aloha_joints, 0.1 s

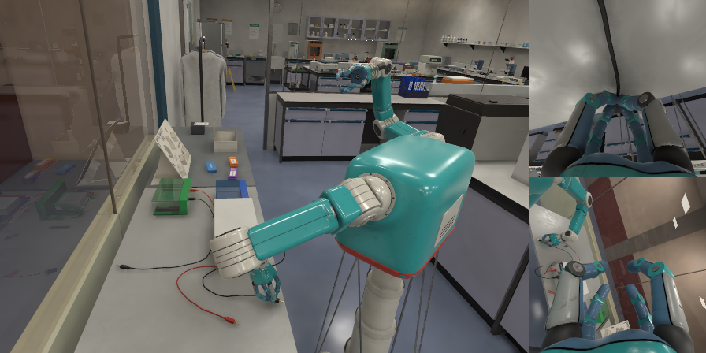R joints 71 52 0 115 114 -71 77, 338 -122 652, 13 97 -21, 95 -6 32, 39, tips 0 -27 123, 26 0 123, 0 26 123, -26 0 123. L joints 36 76 -73 121 80 -66 -148, 236 333 25, -28 -14 -95, 91 -34 -22, 6, tips 0 7 120, 8 0 121, 0 -13 123, -14 0 123. Torso joints 565. Base. Camera -279 958 813, 61 -68 -41, -73 -69 5
[0.622, 1.328, -1.274, 2.119, 1.393, -1.146, -2.586, 0.05, 0.000, 0.007, 0.120, 0.008, 0.000, 0.121, 0.000, -0.013, 0.123, -0.014, 0.000, 0.123, 1.233, 0.906, -0.002, 2.007, 1.989, -1.245, 1.337, 0.31, 0.000, -0.027, 0.123, 0.026, 0.000, 0.123, 0.000, 0.026, 0.123, -0.026, 0.000, 0.123, 0.565, 0.000, 0.000, 0.000]

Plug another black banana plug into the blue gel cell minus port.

[0.640, 1.363, -1.256, 2.161, 1.424, -1.167, -2.577, 0.00, 0.000, -0.005, 0.113, -0.011, 0.000, 0.107, 0.000, 0.011, 0.107, 0.010, 0.000, 0.107, 1.233, 0.906, -0.003, 2.008, 1.989, -1.245, 1.338, 0.32, 0.000, -0.027, 0.123, 0.027, 0.000, 0.123, 0.000, 0.027, 0.123, -0.027, 0.000, 0.123, 0.565, 0.000, 0.000, 0.000]
